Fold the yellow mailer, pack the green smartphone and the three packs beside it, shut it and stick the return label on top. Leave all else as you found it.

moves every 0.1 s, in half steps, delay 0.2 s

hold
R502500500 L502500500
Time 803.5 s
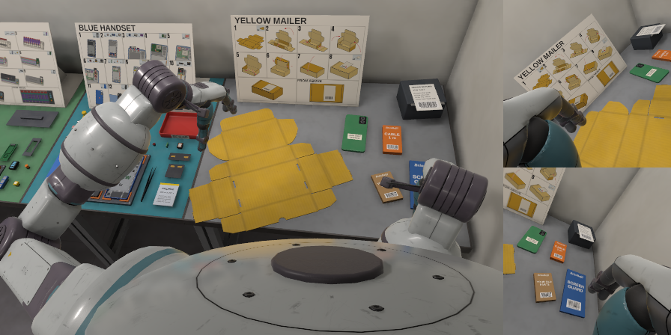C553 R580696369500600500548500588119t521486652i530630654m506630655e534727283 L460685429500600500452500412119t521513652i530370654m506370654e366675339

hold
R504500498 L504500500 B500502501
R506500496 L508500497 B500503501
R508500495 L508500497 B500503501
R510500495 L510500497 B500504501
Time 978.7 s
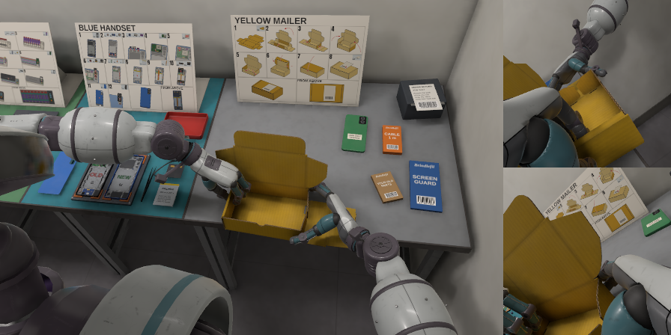C553 R511735391408534521523500597119t521471642i530645643m506645645e564690245 L464735405514599497404514523004t522452650i530428652m506428652e324656405

R549494482e506484481
R545494482e505486484 Li499518493m501508496
R529494489
hold
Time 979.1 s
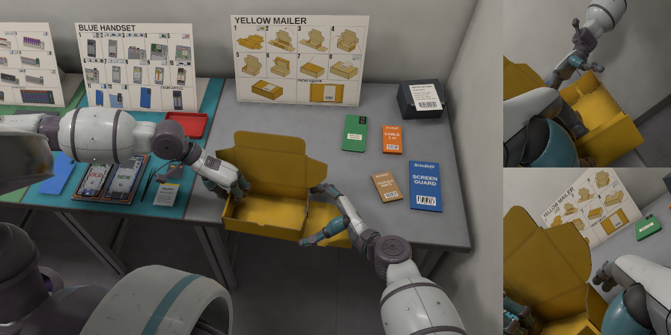C553 R520733388408534521523500597119t521471642i530645644m506645645e566686241 L464735405514599497404514523004t522452650i530428653m506427652e324656405

hold
hold
hold
hold
R523482490499496484500t500503502i500497502m500496502 L500508498
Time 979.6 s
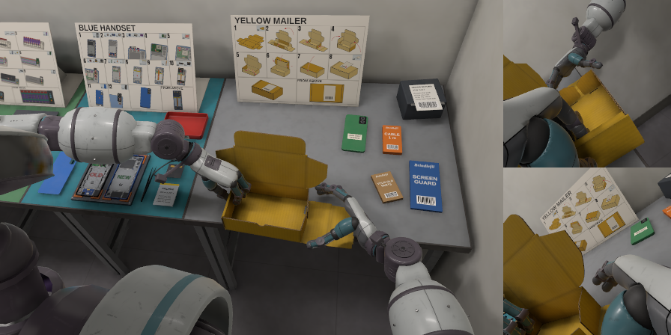C553 R522733387408534521523500597119t521471642i530645644m506645645e566686241 L464735405514599497404514523004t522452650i530428653m507427652e324656405

R546464478495490470500t500507505i500494505m500493505
R554456473493488464500t500510507i500491507m500490507
R546460472493488464500t500510506i500489507m500489507 L500506498
R526460476495488464500t500507504i500488506m500489505 Lt502481492i499518492m500509495
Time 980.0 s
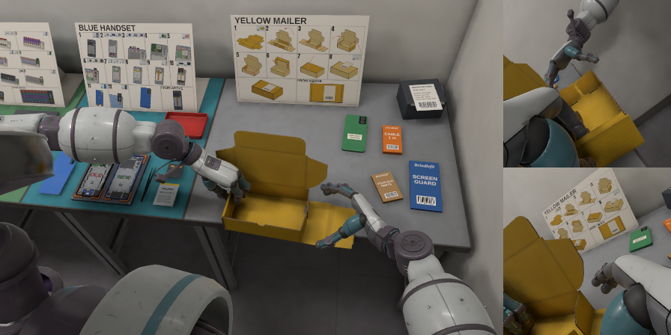C553 R530727383415550515517499599119t521477647i529640648m506638650e575670240 L464735405514599497404514523004t522452650i530428653m507427652e324656405

R502462480497486464500t500506503i500489504m500489502
R481462484497486464500t500507503i500489502m500489500
R465464487497486464500t500509503i500490501m500489500
R455468490499486464500t500511502i501491500m500489500 L498504500
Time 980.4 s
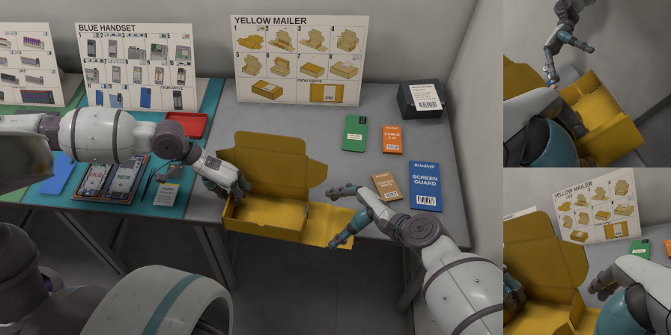C553 R532720377430572506508499600117t521486652i529624655m506624654e584647242 L464735405514599497404514523004t522452650i530429653m507428652e324656405

R447472492499488466500t500510500i501491499m500489500
R432480500499488470500t500510500i500490500m500489500 L501504506
R414488509501488470500t500509499i500490500m500490500 L501504510
R399494517502488472500t500509500i500489500m500490500 L501504514
